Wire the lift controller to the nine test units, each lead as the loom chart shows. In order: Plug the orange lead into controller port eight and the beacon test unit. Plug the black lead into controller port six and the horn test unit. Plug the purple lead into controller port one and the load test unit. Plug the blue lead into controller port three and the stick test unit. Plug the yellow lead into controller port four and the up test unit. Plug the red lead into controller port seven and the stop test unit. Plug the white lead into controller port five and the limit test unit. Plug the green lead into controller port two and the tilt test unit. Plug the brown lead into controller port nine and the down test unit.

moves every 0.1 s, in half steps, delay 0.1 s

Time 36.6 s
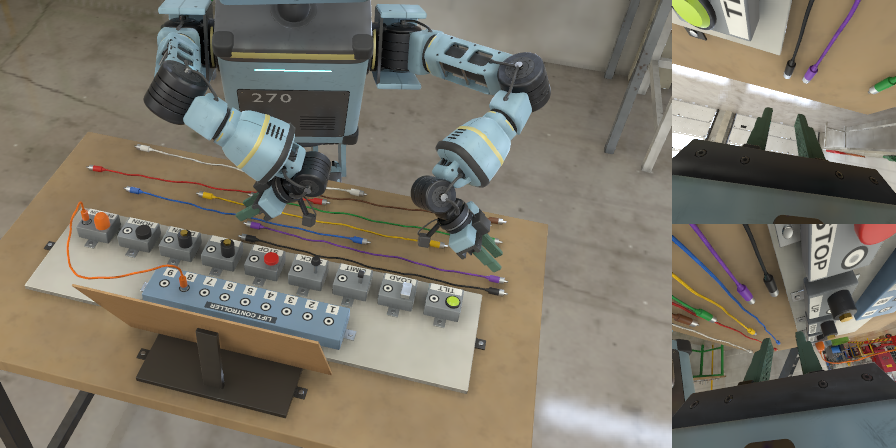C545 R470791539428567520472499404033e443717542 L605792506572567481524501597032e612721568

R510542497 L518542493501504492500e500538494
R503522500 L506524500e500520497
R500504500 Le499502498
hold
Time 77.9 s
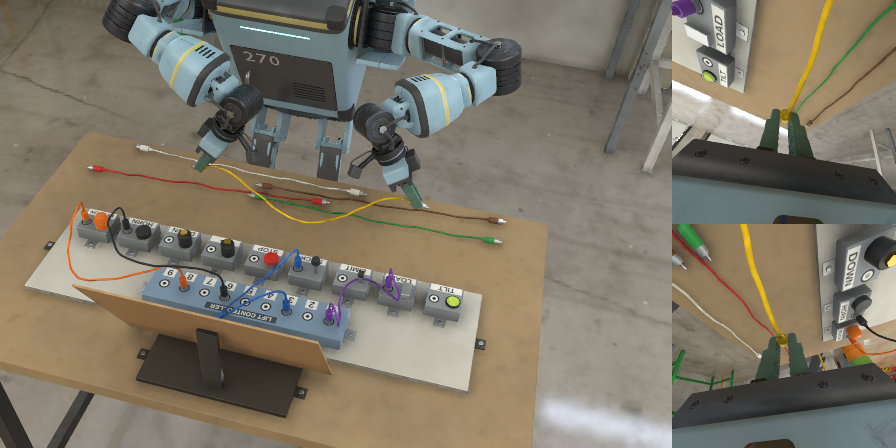C545 R442776563459591508462491408013e404704601 L557773537541590485500517599013e602717584

R504464452475512458500e435492526 L418454480489476549500
R505474451475512458500e441500524 L415464477488478547500
R505480451477514457500e443508522 L414472473488478547500
R506488448477514457500e440520522 L410480469487476550500
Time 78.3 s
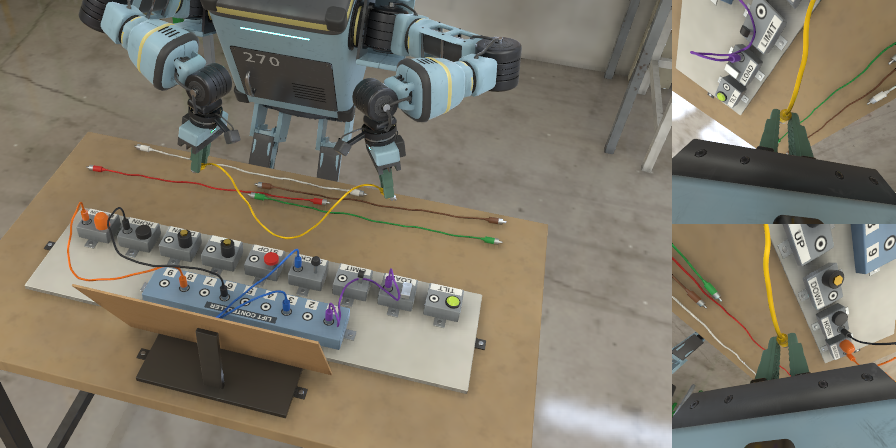C545 R443769552490599494450489414013e391704606 L539764533511598481476521595013e600716583

R507494447475512458500e447524518 L408488465487476550500
R507502447475512458500 L407498458489478549500
R509508445477514457500 L403506451488478547500e482514481
R510516444477514457500 L401516442488478547500e475516477
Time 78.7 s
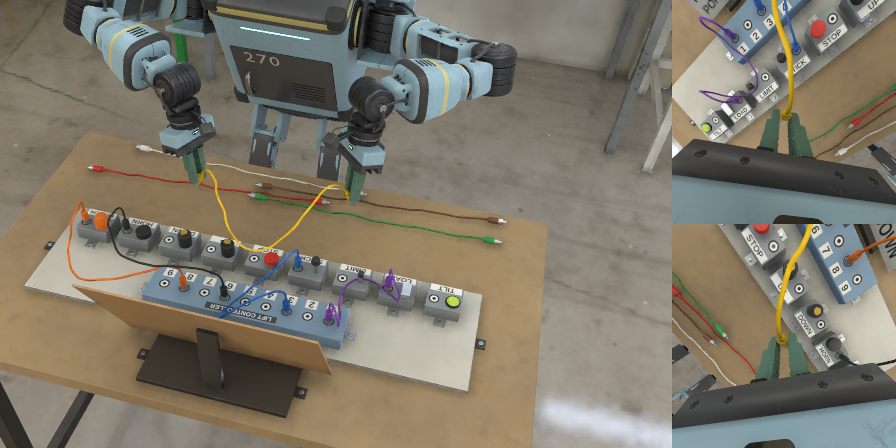C545 R445769541519595476439492421013e380711609 L519763524479594473453515587013e596718579

R512522446476512460500 L401526432486478546500
R513532450479510466500 L407538427488482542500
R512534453483510470500 L413542422490484535500
R513542460488508476500e496544495 L423554418491488526500
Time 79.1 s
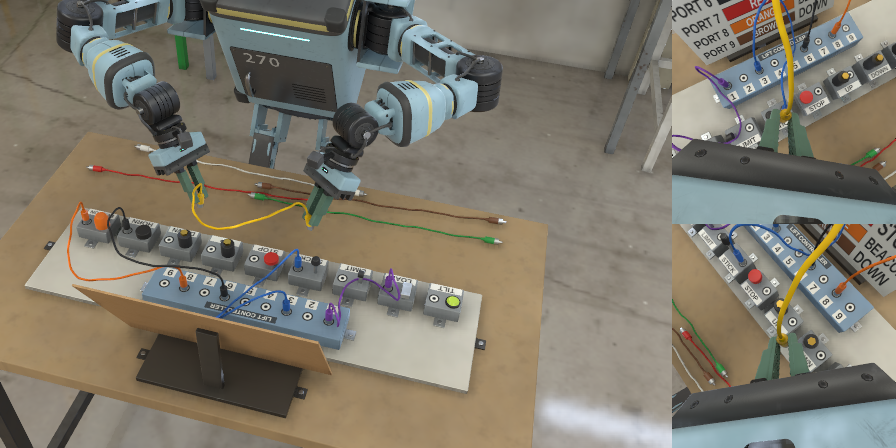C545 R447775530540582460432498427013e375722610 L498770509457582462438504579013e587725572

R514544464490506482500e507540489 L432562416493492519500
R517544470e514532488 L442566416495496510500
R515548477e520530483 L451568418
R511536482e517520489 L463554429
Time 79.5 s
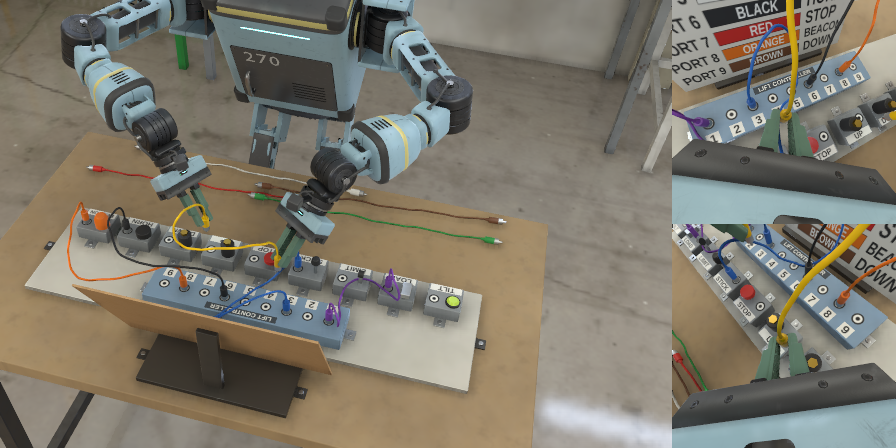C545 R450784523546577455430500429013e377729607 L485782491451577459435499576013e570733565

R508532491500500500500e514520488 L476548447
R505514493e508510494 L486524468
Re503504497 L495516488
R500500500 L502504496
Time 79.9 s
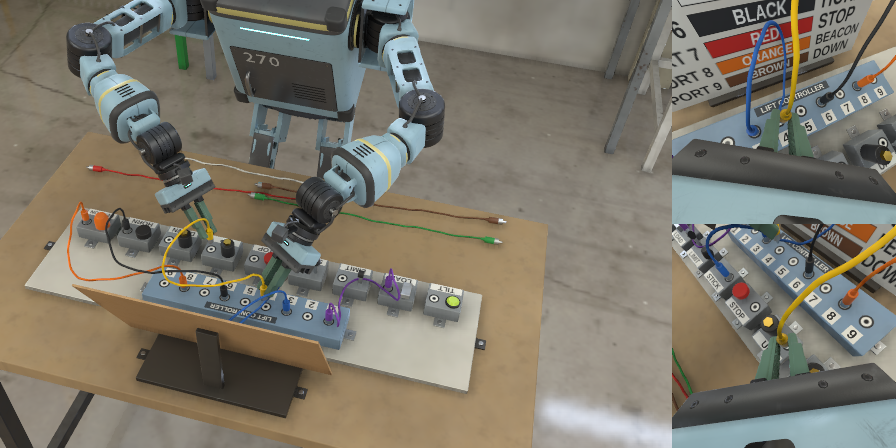C545 R451788521546577455430500429013e379732606 L481789484451577458435500576013e561738563

hold
hold
hold
L500500500
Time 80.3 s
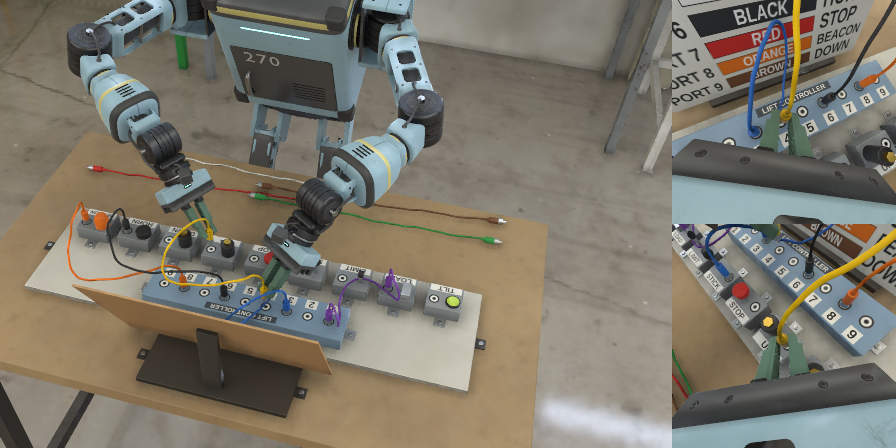C545 R452788521546577455430500429013e379732606 L481789484452577458435500576013e561738563

hold
hold
hold
R502506499498500501500 L502508499501500502500
R500514497497500500500 L503514500503500503500
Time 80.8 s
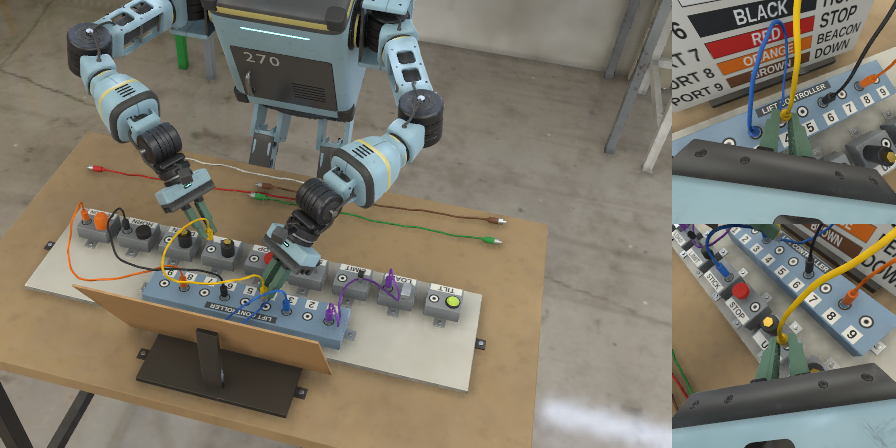C545 R452789521546577455430500429013e379732606 L481789484451577458435500576013e561739563

R502516499497500500500 L503516500
R500512497 L500512500
R500512500 L500512500
R500514500 L500514500
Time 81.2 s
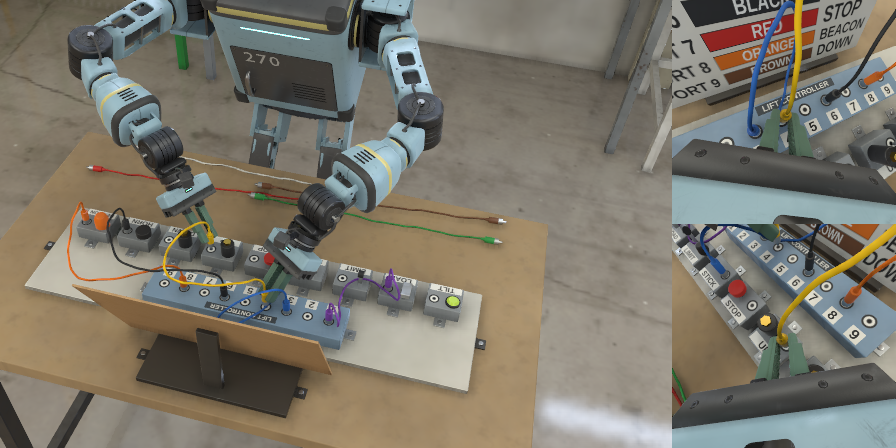C545 R452792521546576454430499428013e380734606 L482793484451577459435498576013e561741563

R500516500 L500516500
R500520500 L500522500
R498526501 L501528502
R498532501 L501532502
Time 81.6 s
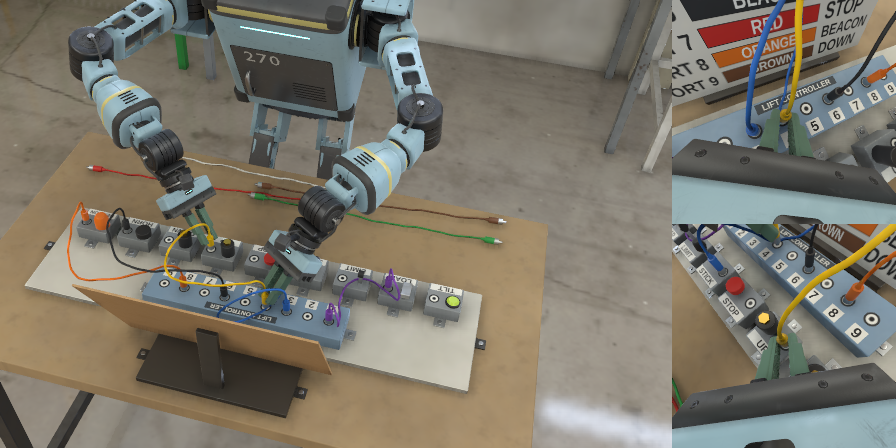C545 R452793521546575453430498429013e379735606 L482794484450576458435499576013e561742563

R498532501 L501532502
R500524500 L500530500
R500510500 L500518500505500496500
R502500499 L499508498
